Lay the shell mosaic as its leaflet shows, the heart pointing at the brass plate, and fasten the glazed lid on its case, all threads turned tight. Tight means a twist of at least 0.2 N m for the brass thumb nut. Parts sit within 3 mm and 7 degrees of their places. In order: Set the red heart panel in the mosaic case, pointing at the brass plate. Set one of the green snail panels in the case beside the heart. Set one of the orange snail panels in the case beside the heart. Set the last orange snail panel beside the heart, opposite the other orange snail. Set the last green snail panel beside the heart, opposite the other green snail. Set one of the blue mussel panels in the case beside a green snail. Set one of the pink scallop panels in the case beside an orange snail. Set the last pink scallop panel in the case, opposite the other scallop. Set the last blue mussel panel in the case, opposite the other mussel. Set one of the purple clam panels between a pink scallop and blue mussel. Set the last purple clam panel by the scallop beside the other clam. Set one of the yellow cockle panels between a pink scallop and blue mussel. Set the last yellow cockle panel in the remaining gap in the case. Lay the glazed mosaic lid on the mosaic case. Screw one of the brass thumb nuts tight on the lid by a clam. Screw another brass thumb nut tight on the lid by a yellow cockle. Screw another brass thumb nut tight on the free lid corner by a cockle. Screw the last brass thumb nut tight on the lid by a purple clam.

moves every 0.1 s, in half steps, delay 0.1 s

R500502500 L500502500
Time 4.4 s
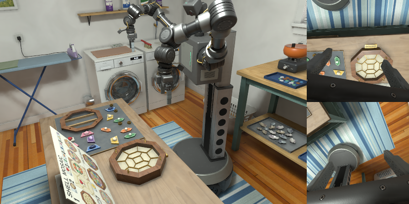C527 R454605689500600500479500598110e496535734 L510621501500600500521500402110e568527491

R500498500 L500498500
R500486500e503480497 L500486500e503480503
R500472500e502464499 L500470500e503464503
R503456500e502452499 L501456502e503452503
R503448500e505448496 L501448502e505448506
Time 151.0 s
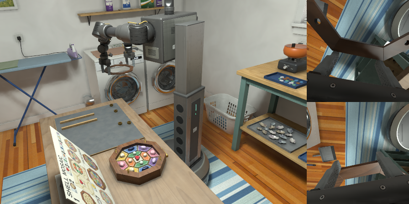C527 R439658756503600502571500430080e494564743 L391658707498600498571500430081e407562654

B451500484
B445501482
B439501481
B434501481
R484496479 L523496517 B430501480
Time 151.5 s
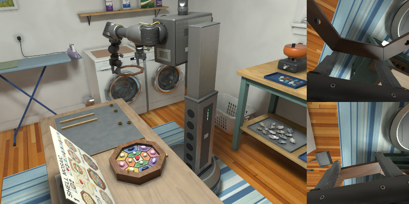C527 R469658740503600502567500426080e519564727 L418658694498600498567500426081e427562643

R484496479 B428501478
B427501478
B428502478
B428502478
B431501480
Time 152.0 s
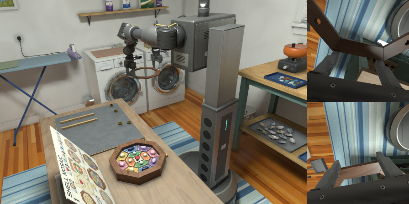C527 R505658718503600502561500420080e553564701 L450657676498600498561500420081e454562624

B434501482
R477496480 B440501482
L519500515 B445501483
B452501486
B459501488
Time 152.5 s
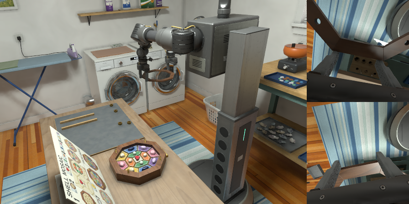C527 R533657696503600502555500417080e581564676 L476657658497600499555500417081e477562605

B467501491
R476500484 B476500494
B485500497
hold
B500500504
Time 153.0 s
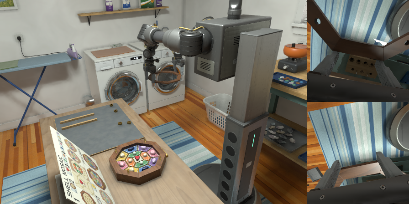C527 R544657686503600502553500415080e594564663 L486657650497600499553501415081e488562596

B501500511
B500500519
B500500526
L522496507 B500500533
R476498481 B500500541
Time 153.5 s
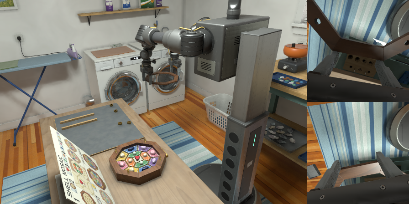C527 R536658683503600502558500419080e588564662 L480657643497600498558500419081e485562590

B500500547
B500500553
L520498514 B500500559
R482496476 B500500564
R482496476 B500500570
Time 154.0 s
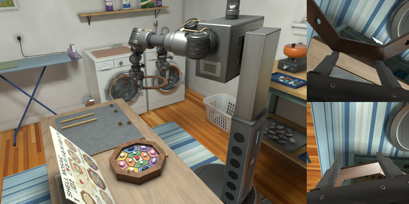C527 R512658670502600502571500429080e566564657 L464658621498600498571500429081e478561568

L517498517 B500500575
B500500578
B500500582
B500500583
B500500585
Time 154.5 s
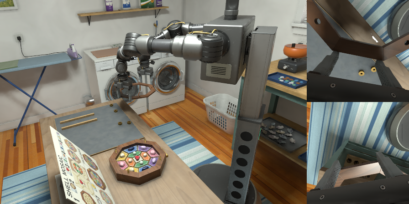C527 R477658636502600503589500454080e535564642 L445658575499600498589500454081e474561532

B500500587
B500500588
B500500589
B500500587
R498496473 B500500587
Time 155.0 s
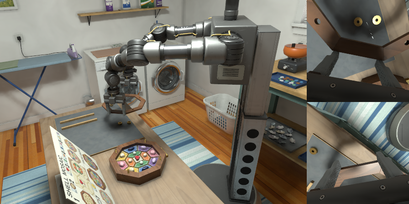C527 R452658591501600503599500484080e506564615 L441658523500600497599500484081e481561492

L507496526 B500500584
B500500581
B500500580
B500500575
R505498475 B500500570
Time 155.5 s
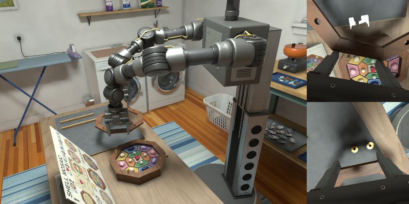C527 R443658547500600503599500511080e487564581 L451658479500600497599500511081e501561457

B500500565
B500500560
R510498478 L494498529 B500500554
B500500548
R510498478 L491498529 B500500542
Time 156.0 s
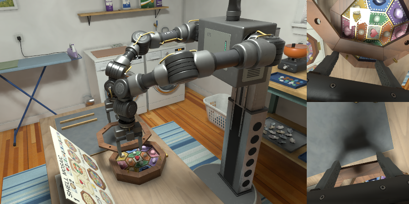C527 R446658507499600503594500535080e480564553 L470658443501600497594500535081e522561435

R510498478 B500500534
R511498480 B500500527
B500500520
L488498529 B500500513
R513498481
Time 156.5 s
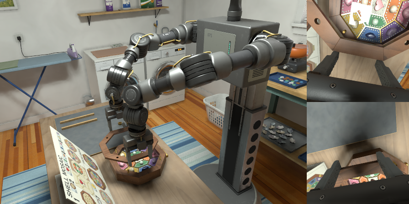C527 R450658491499600503590500545080e479564539 L480658430501600498590500545081e534561426

L487498527
hold
R513498478
hold
hold
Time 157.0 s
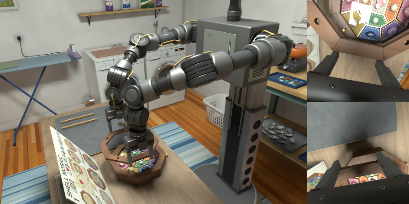C527 R450658491499600503589500545080e479564538 L481658430501600497589500545081e535562426

R520508477 L497508524
R527518476 L504518526
R536530477 L514530528
R537536476493494498500 L518534527507500505500
R540536476 L521538527
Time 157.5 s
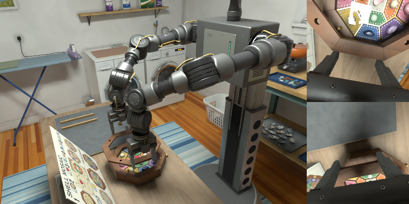C527 R452661491498600503589500545080e479566538 L483661430501600497589500545081e536563424

R537532476493494495500 L515532527
R531524478 L510524526507502502500
R526518478 L502516527
R520508477 L495508525
hold
